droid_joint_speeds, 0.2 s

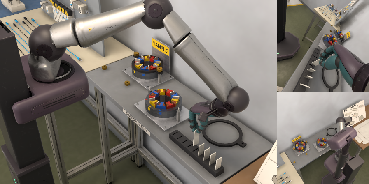R joints 35 75 -31 62 -128 -91 16, 423 -325 975, 0 7 -100, 0 100 7, 0, tips 15 40 124, 24 54 125, 6 53 125, -10 41 57, -22 41 52. Torso joints 881. Base. Camera -268 -969 1806, 46 67 -58, 81 -58 -2

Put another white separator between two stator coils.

[-0.31, -0.56, -0.06, 0.85, 0.44, 0.41, 0.52, 1.00, 0.000, 0.000, 0.000, 0.000, 0.000, 0.000, 0.000, 0.000, 0.000, 0.000, 0.000, 0.000, 0.000, 0.000, 0.000, 0.000, 0.000, 0.000, 0.00]
